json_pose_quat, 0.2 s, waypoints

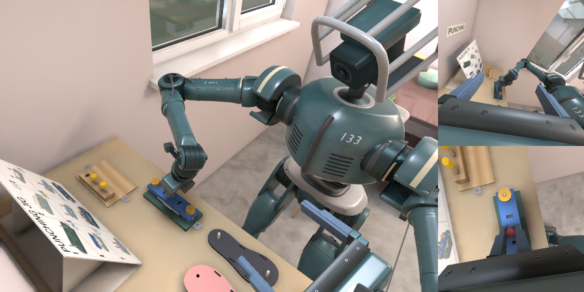R 392 -279 83, 5 -36 -93, -99 -14 1, 18. L 497 123 443, -13 -98 -18, -96 8 27, 110. Base. Camera 722 197 782, -56 -51 -66, -73 68 9
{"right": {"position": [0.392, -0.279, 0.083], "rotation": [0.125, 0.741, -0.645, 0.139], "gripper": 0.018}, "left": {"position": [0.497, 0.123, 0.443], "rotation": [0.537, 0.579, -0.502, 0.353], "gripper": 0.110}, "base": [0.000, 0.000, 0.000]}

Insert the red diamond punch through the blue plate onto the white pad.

{"right": {"position": [0.392, -0.279, 0.078], "rotation": [0.128, 0.743, -0.642, 0.136], "gripper": 0.029}, "left": {"position": [0.497, 0.123, 0.444]}}
